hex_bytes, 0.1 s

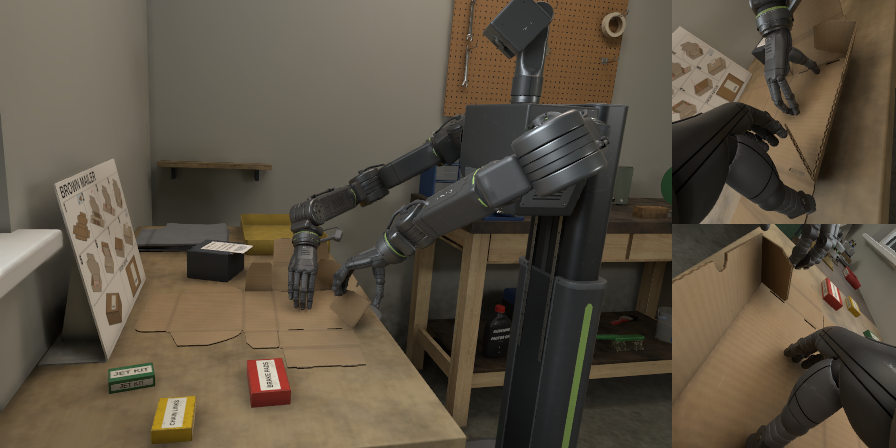R -42 408 1067, -1 100 -3, 1 -3 -100, 81, tips 13 -11 102, 18 88 104, 4 90 105, -11 90 102, -24 88 86. L 66 349 936, -11 99 1, 86 10 -50, 64, tips 13 -1 104, 18 -79 105, 3 -78 105, -10 -78 102, -23 -79 90. Base. Camera 1221, 1 21 98, 100 -5 0

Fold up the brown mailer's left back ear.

8008008008008008001948008008008008008008008008008008008008008008006BF7957D37A17EA74827F8008008008008008008008008008007F38008017F37F9800800800
